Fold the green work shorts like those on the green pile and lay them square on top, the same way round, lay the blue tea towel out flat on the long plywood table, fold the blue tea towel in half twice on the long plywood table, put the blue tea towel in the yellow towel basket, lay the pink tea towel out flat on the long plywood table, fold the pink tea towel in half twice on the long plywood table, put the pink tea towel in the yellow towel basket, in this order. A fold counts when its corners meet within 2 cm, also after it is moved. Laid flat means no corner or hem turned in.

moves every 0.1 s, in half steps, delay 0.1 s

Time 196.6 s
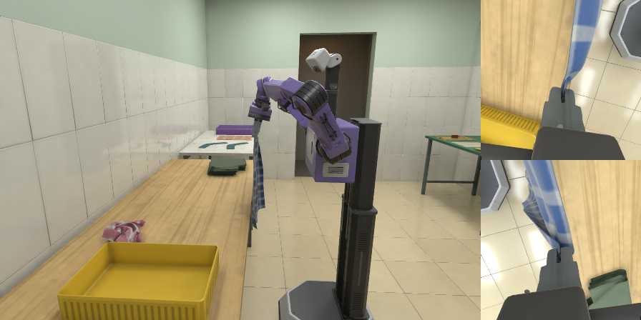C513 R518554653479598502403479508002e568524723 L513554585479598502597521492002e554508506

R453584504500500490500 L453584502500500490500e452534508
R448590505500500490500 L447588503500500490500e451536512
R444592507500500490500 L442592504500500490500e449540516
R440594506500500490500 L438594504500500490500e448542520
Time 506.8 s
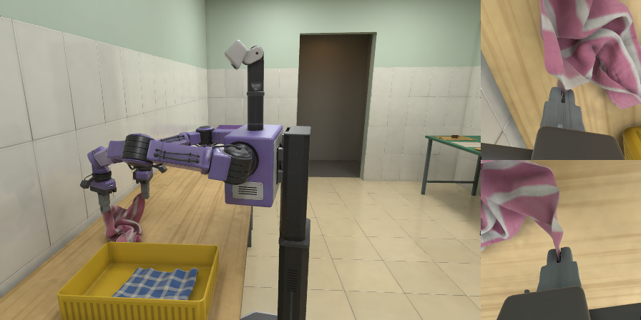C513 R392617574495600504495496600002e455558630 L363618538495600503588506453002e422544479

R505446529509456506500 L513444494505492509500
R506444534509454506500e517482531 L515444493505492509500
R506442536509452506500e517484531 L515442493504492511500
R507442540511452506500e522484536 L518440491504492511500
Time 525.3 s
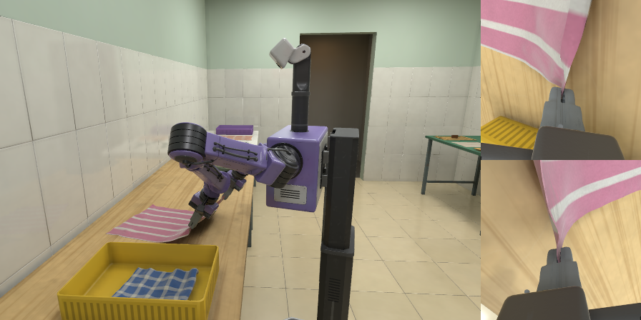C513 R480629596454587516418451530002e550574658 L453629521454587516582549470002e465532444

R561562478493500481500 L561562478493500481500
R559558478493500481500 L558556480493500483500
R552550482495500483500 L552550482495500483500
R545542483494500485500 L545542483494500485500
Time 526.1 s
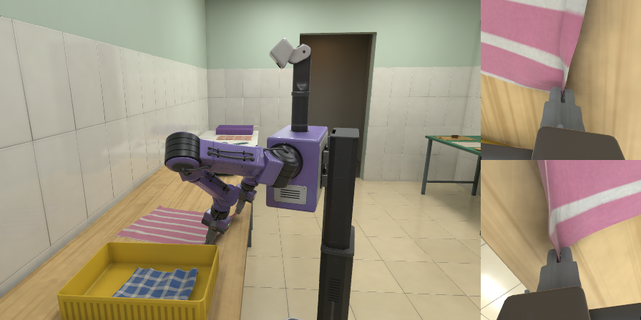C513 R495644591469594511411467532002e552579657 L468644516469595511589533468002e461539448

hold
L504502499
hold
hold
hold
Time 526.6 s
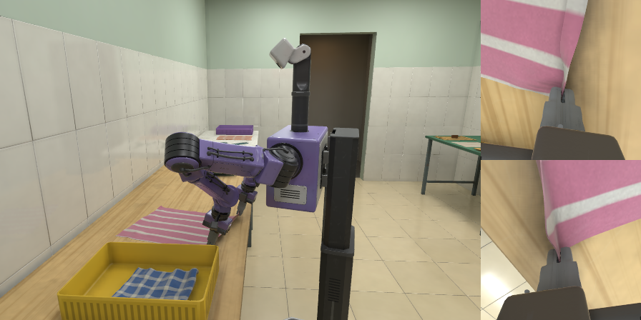C513 R496645590471595510411469532002e552579657 L469645515471595510590530467002e460540449

R502502500502500502500 L500504502502500502500
R502506500501500504500 L500510502503500505500
R504510501503500507500 L500514502503500507500
R502512500503500505506 L502514500503500507510
R504508501502500502500 L504510501502500502506
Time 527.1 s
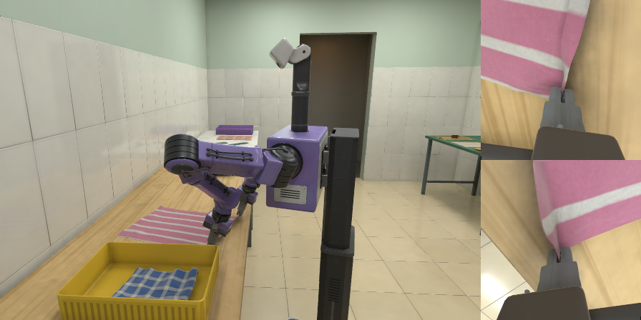C513 R496646590469594511411467532004e552580657 L469646515469594511589533468002e460541449

R504504499498500498507e504504499 L506504499498500498511
R507500497497500493500e504504499 L506502499497500493500
R507498495497500491505 L508498499497500491512
R509498495497500491500 L511498498498500489500
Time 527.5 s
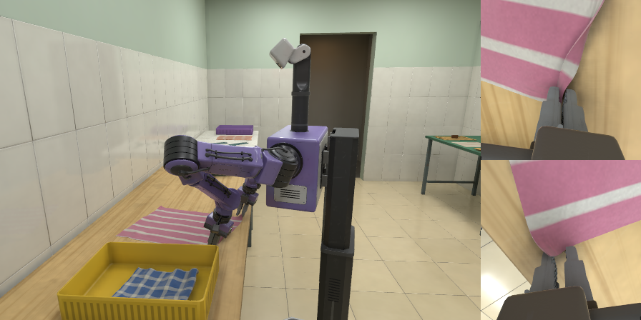C513 R497647590470595511411468532018e553581657 L470647515470595511589532468006e459542450

R513500494496500489500 L515498496498500489500
R515500493496500489500 L517500495496500489500e502502498
R518500491496500489505 L519500495496500489505e501498496
R518500491496500489500 L519500495496500489500
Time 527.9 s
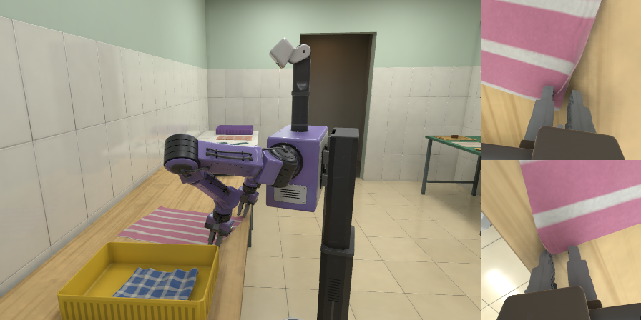C513 R499647589475597509409474533023e553581657 L472647515475596509591526467023e460541450

R517498493495500491500 L517500495496500489500
R517500493496500489500 L517500495497500491500
R517500493498500489505 L517500495497500491505
R518500491498500489500 L519500495496500489500
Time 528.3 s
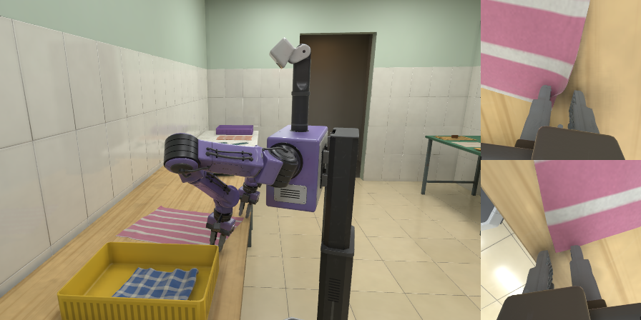C513 R502647588481598507408480533028e552580657 L475647514481598507592520467028e460540450

R518500491498500489500 L519500495496500489500
R516500491495500491500 L519500495496500489500
R515498493495500491500 L517500497497500491500
R511494496497500491500 L513496498497500491500
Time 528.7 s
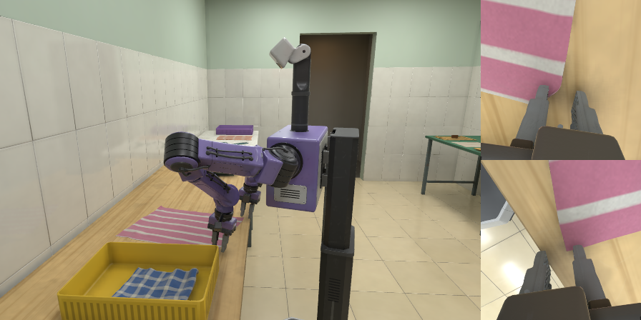C513 R504647587486599505407485534028e552580657 L478647513486599505593515466028e460540450

R507490497497500493503 L506490499
R500486498499500496500 L502486500499500496500
R498486500 L500484500499500496500
R498484500498500498500 L500484502
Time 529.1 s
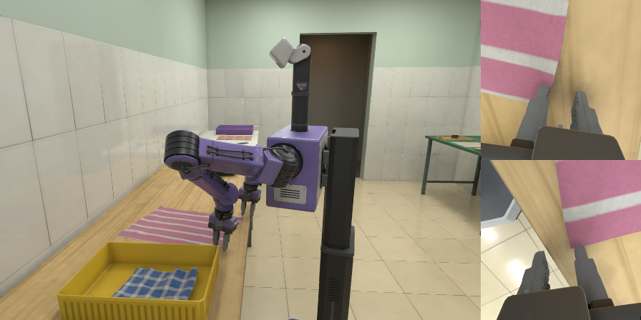C513 R505645586489599504407489534031e551579657 L479645513489599504593512466028e460538450

R498484500499500496500 L500484502499500496500
R498484500 L500484502
R498484500 L498484502498500498504
R498486500498500498500 L498484502498500498500
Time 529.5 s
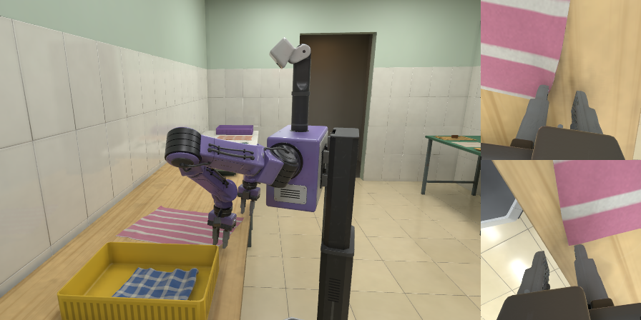C513 R505643586491600503406490534031e550578657 L479643513491600504594510466030e461536450

R498484500498500498500 L498484502498500498500
R498484500499500496500 L498484502498500498500
R498484500e498498502 L500484502499500496500
R498484500 L500486500
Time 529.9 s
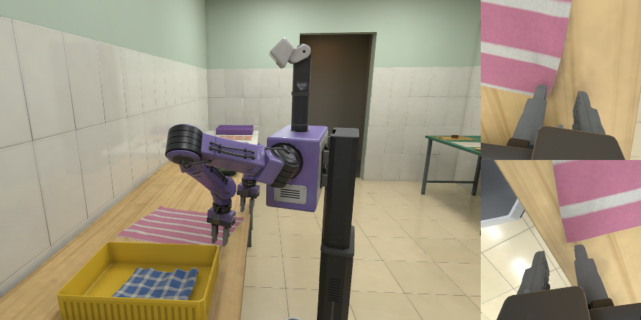C513 R505640586493600503406492534031e549576657 L478641514493600503594508466032e462534449

R498484500498500498500 L498484500
R498484500499500496500 L498484500498500498500
R498484500 L500484502498500498500
R498488500 L500488502498500498500
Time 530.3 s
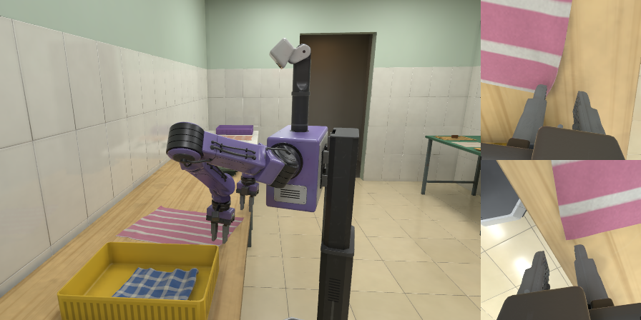C513 R504638586494600502406494534031e549576657 L478638514494600502594507466032e463533448

hold
hold
L500498500
hold
hold
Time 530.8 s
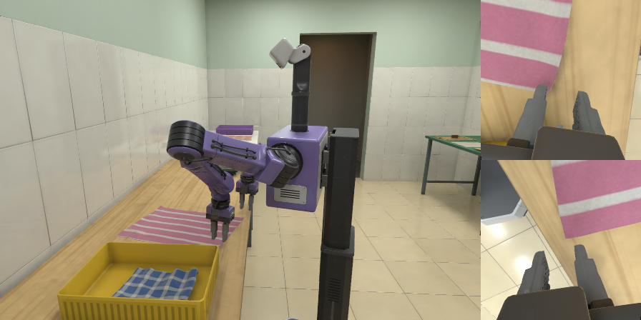C513 R504637586495600502406494534031e549575657 L478637514495600502594506466032e463532448

L500500500500500500497
L498500500
L492500501500500498500
L488500500
L484500501
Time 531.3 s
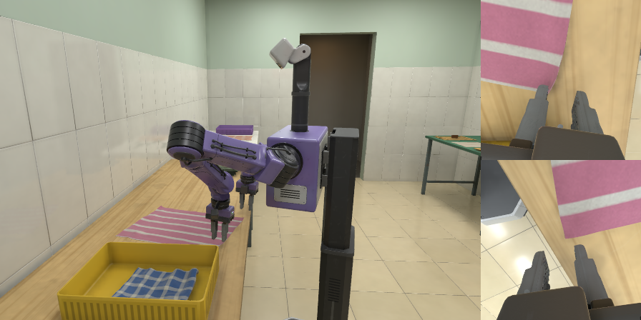C513 R504637586495600502406494534031e549575657 L478637514495600502594505466029e463532448

L484500501
L484500501498500500495e499506496
L486500502498500498500e499508496
L486502502
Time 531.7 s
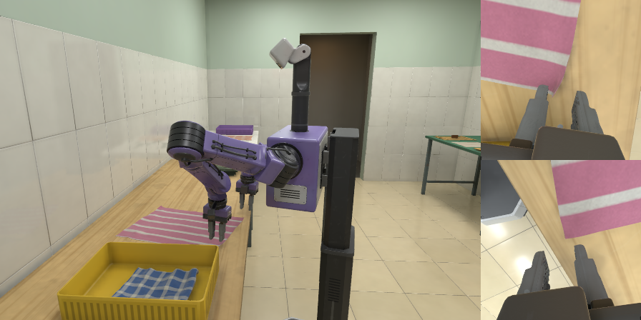C513 R504637586495600502406494534031e549575657 L475637514496600502594505466024e464532447

L484502501
L484502501
L484500501500500498500
L486500502
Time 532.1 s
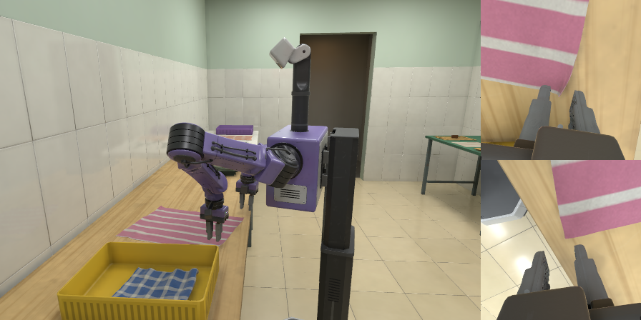C513 R504637586495600502406494534031e549575657 L473637514497600501594504466024e463533447

L484500501
L486502500498500498500
L486502500498500498495
L486502502
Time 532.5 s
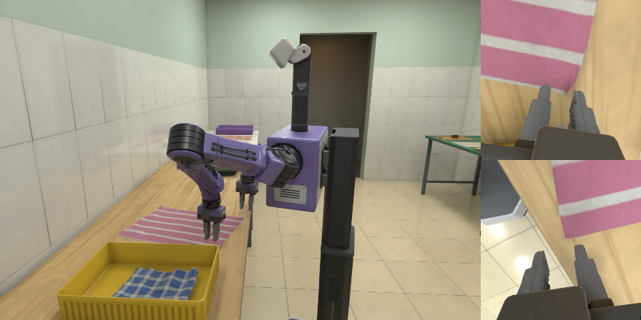C513 R504637586495600502406494534031e549575657 L470638514498600501594503466024e463533446

L484502501
L486502500500500498500
L484504499498500498500
L484504499
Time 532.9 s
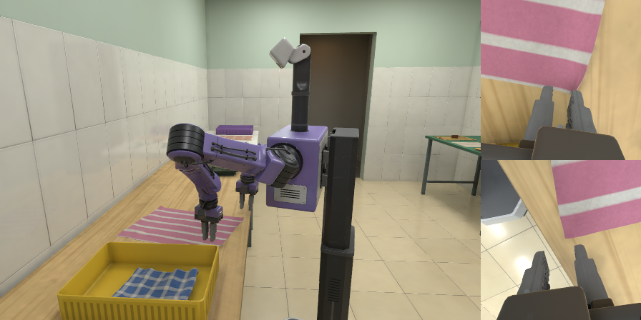C513 R504637586495600502406494534031e549575657 L468638514499600501594502466019e463533446

L486504500498500498497
L488506500
L490510498500500498500
L492512499500500498500
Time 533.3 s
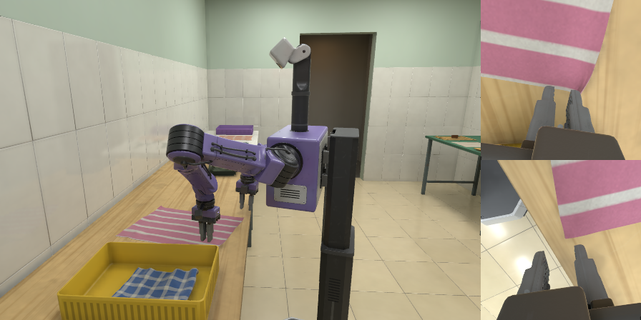C513 R504637586495600502406494534031e549575657 L466639514500600500594500466016e463534447

L492514499
L492514499498500498500
L492514499
L494514497
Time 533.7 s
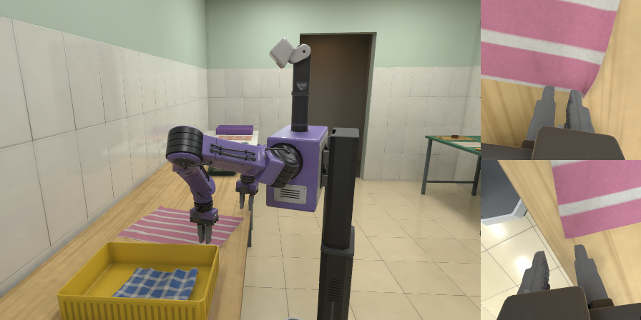C513 R504637586495600502406494534031e549575657 L464641514501600500594499466016e462535447

L496514497
L496514497
L498516498500500498500
L498516500
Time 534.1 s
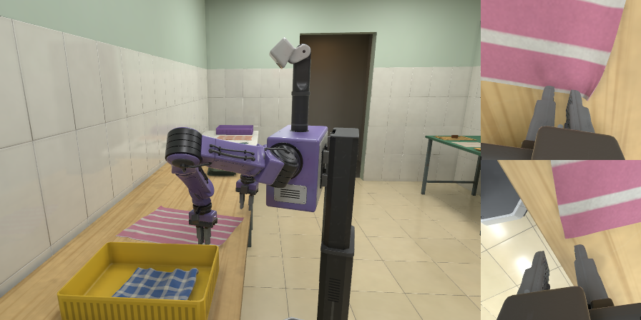C513 R504637586495600502406494534031e549575657 L464643514502600499594498466016e462536448

L500514500
L500512500e496512499
L500512500
L500512500
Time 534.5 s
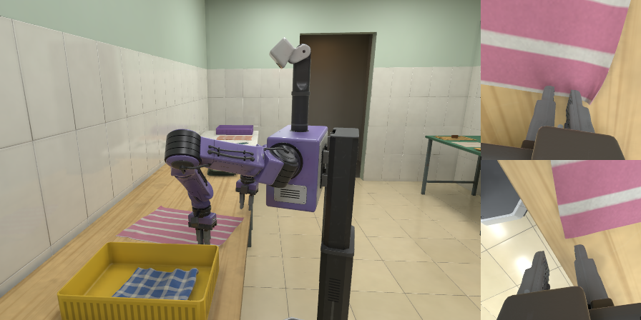C513 R504637586495600502406494534031e549575657 L464645514503600499594497466016e461538449

L500512500
L500512500
L500512500
L500512500
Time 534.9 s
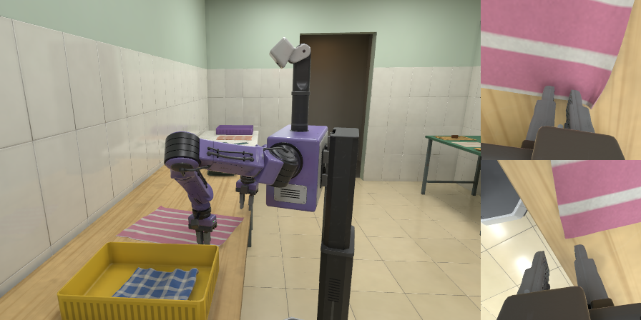C513 R504637586495600502406494534031e549575657 L463647514503600499594497466016e460539449

L500512500
L500512500
L500512500
L500510500
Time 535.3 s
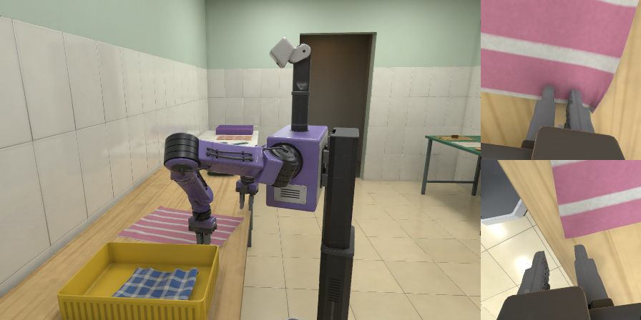C513 R504637586495600502406494534031e549575657 L463649514503600499594497466016e460540450

L500500500
hold
hold
hold
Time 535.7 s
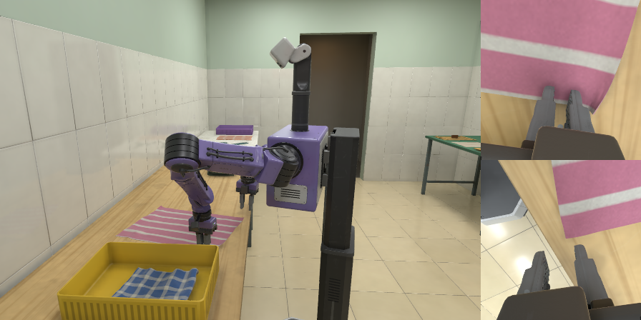C513 R504637586495600502406494534031e549575657 L463649514502600500594498466016e460540450

hold
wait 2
L502502500
L502504498498500500506
L505504497
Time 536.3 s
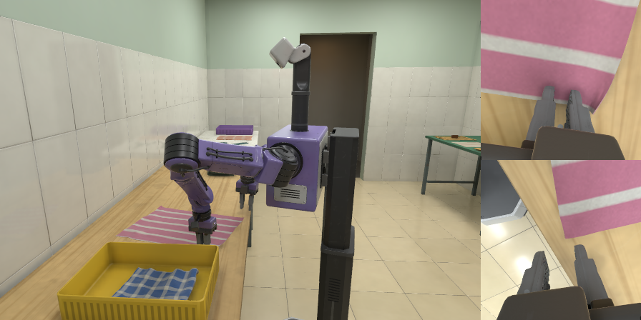C513 R504637586495600502406494534031e549575657 L463649514502600499594498466018e460540450

L507504497498500500506
L509504495
L509504495500500500506
L511504496
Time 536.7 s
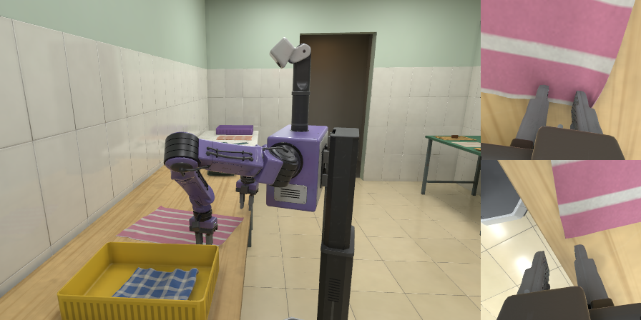C513 R504637586495600502406494534031e549575657 L464649513502600499594498466034e460540450

L511504496500500500506
L511504496500500500500
L511504496500500502504
L511504496502500502500
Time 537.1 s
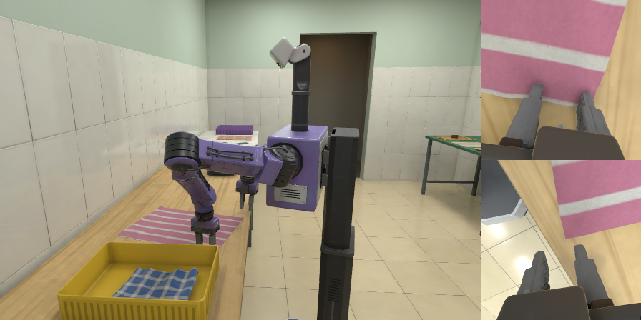C513 R504637586495600502406494534031e549575657 L466649513501600499594498466044e460539450

L509506495
L507504497502500502500
L505504497500500502500
hold
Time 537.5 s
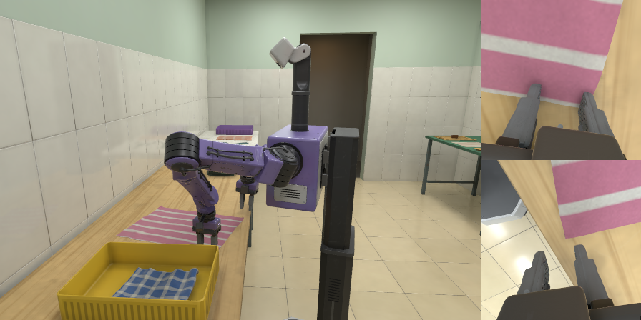C513 R504637586495600502406494534031e549575657 L467649513500600500594500466044e460539449

hold
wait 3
L500494498
L500486498500500500495
L502474498
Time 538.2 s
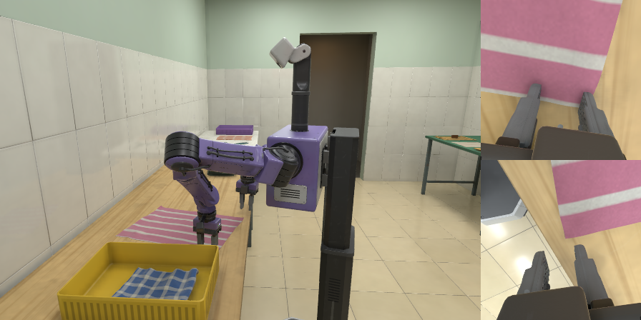C513 R504637586495600502406494534031e549575657 L467649513499600500594501466044e460539449

L506464499502500502496
L513460496
L521458495501500504497
L525464494
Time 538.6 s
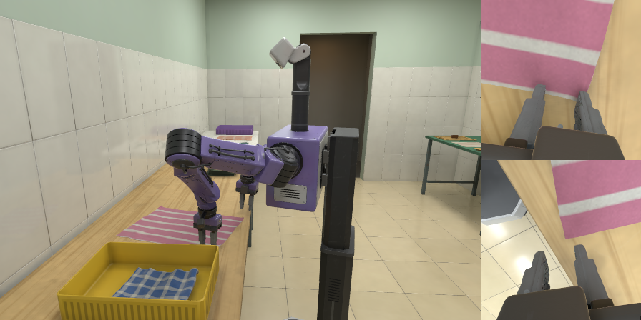C513 R504637586495600502406494534031e549575657 L468644512499600501594501466035e462536447

L525470494
L519482495500500502500e508494489
hold
hold
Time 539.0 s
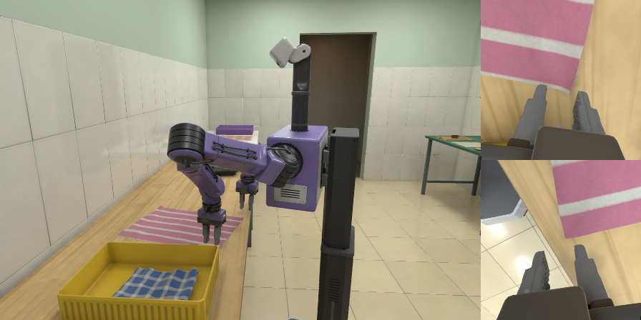C513 R504637586495600502406494534031e549575657 L471639511497600501594503466032e464533445

hold
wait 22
R498504500 L500502500
R496508499 L500506500
R494512499 L502508500
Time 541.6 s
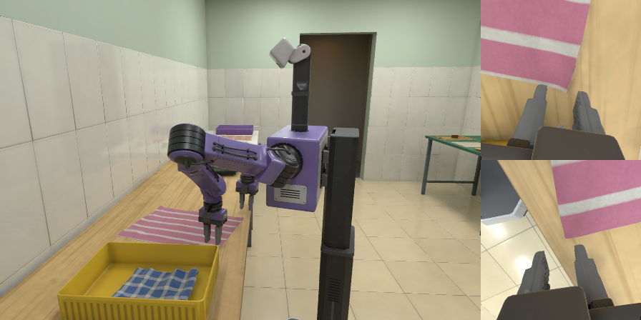C513 R504637586495600502406494534031e549575657 L472639511497600501594503466032e464533445

R492514499 L502510500
R492514499 L502510500502500500497
R492512499 L502510498
R490512498 L502508498
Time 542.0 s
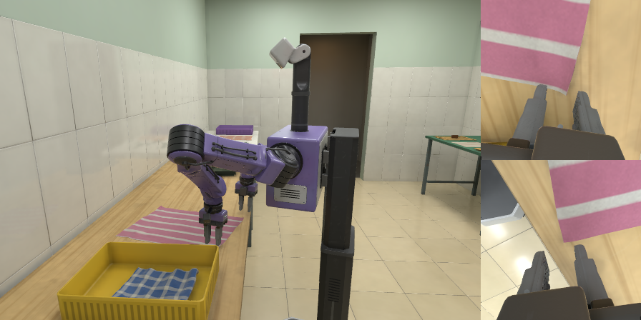C513 R503639586495600502406494534031e548576657 L472641511497600501594503466029e464534445

R490512498500500498500 L502508498
R492514499 L502510500
R492514499498500498497 L502510500
R492514499 L502510500
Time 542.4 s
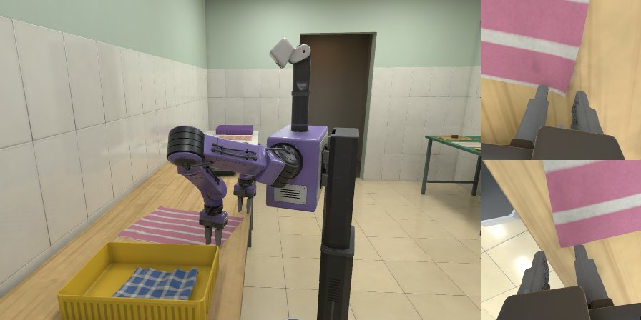C513 R502641585495600502406495534031e547577656 L473642511497600502594504466029e463535445

R492514499 L502510500
R492514499 L502510500
R492514499 L500510500
R494512499 L500510500
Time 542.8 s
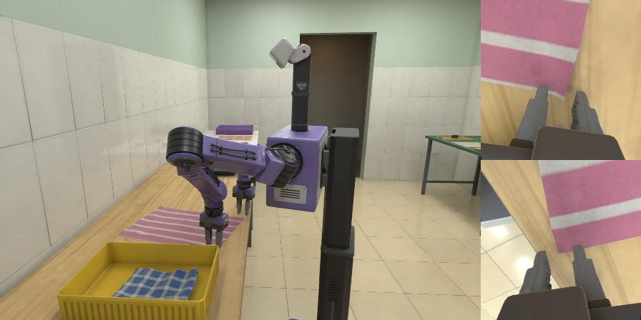C513 R500644585496600501406496534028e546578656 L473644511497600502594504466029e462536447

R496512499 L500510500
R498512500 L502510500
R500512500 L502512500
R500512500 L500512500
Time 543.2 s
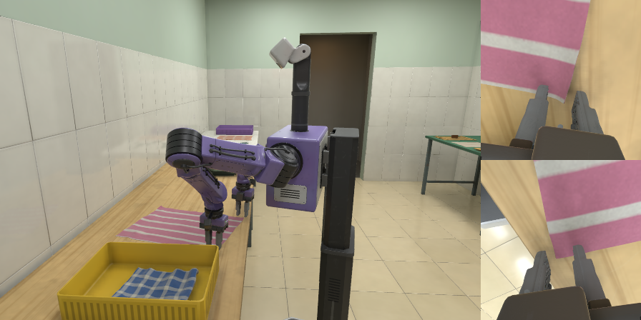C513 R500646585496600501406496534028e545579655 L473645511497600502594504466029e462537447

R500512500 L500512500
R500512500 L500512500
R500512500 L500512500
R500512500 L500512500
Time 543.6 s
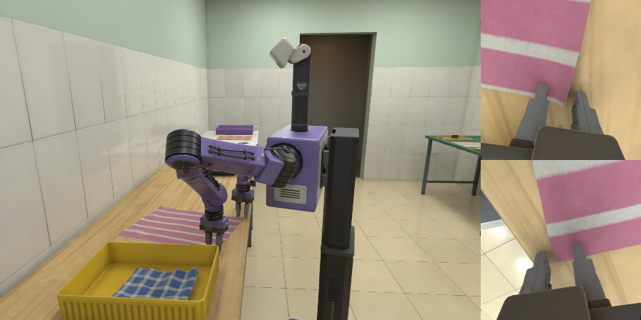C513 R500647585496600501406496534028e545579655 L473647511497600502594504466029e461538448

R500512500 L500512500
R500512500e505512497 L500512500
R500512500 L500512500
hold
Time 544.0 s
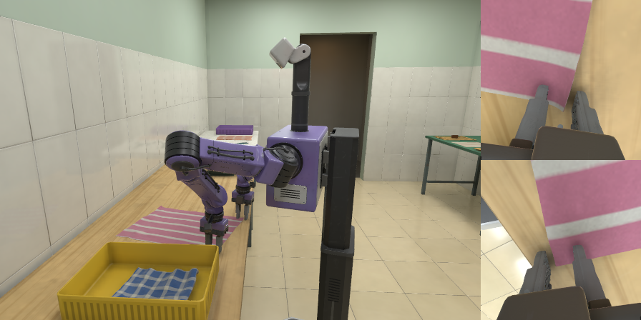C513 R500649585496600501406496534028e546580655 L473649511497600502594504466029e461539449

R500500500 L500498500
hold
hold
hold
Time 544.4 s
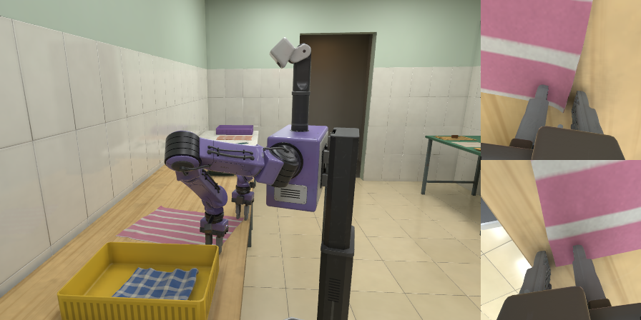C513 R499649585496600501406496534028e546581655 L473649511496600502594504466029e460539449

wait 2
L500500500
R500502500 L500502500500500502500
L500504500
L500506500
R500504500500500500497 L500506500500500500496
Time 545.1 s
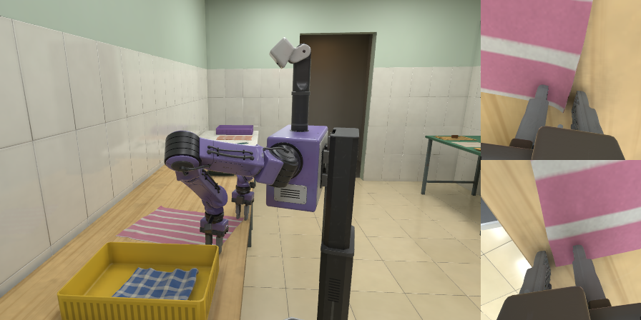C513 R499649585496600501406496534028e546581655 L473649511496600502594504466029e460539449

hold
R498504502500500500496 L498504500502500500492
L494504501502500502500
R496502501500500500494 L494504501502500502494
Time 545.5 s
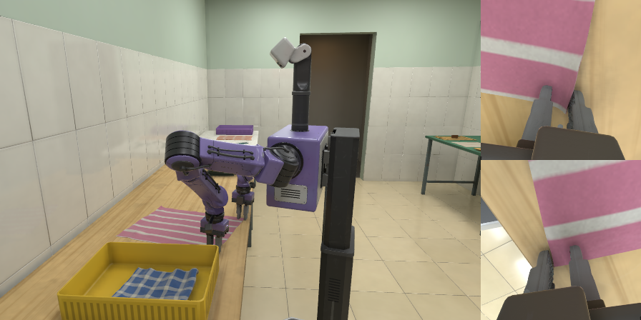C513 R500649585495600501406495534022e546581655 L473649511496600502594505466021e460539449

R495502503502500502500
R493504503502500502495 L494504501500500502497
L494504501499500504500
R495504503502500502496 L494504501501500504497
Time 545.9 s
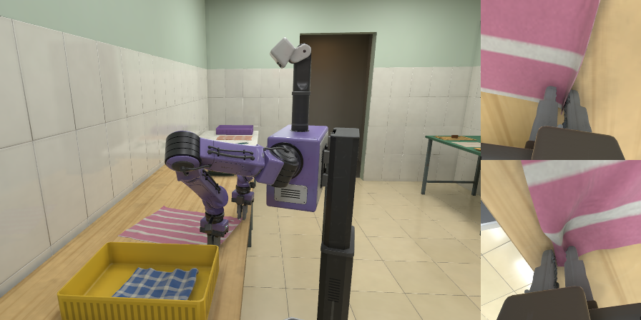C513 R499649585494600502406494534013e546581655 L472649511494600502594506466012e460539449

R495504503
R495504503500500502494 L496504501500500500497
R493504503500502500494 L494504501
R496504501500502500495
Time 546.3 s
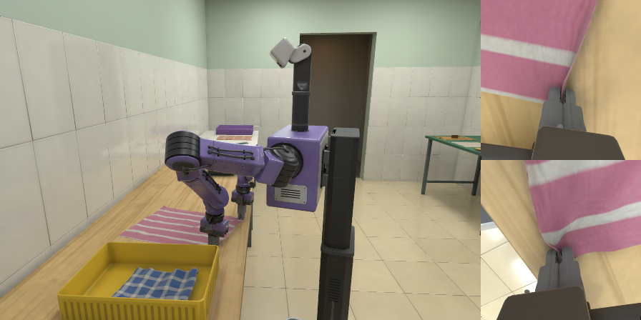C513 R498649586493600502406493534003e546581655 L472649512493600503594508466004e460539449

R493504503 L491504503
hold
hold
hold
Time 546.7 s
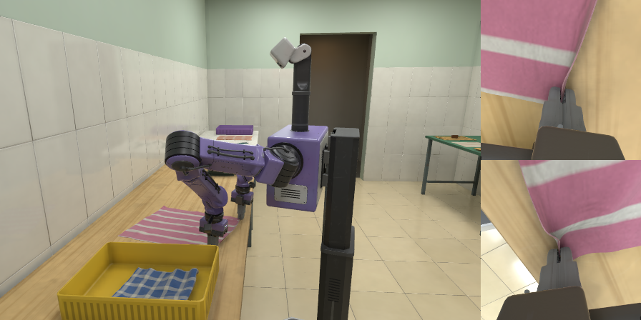C513 R498649586493600502406493534002e546581655 L471649512493600503594507466004e460539449

hold
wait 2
R491492503 L491494503
R487480504 L487482504
R481464507 L481466507
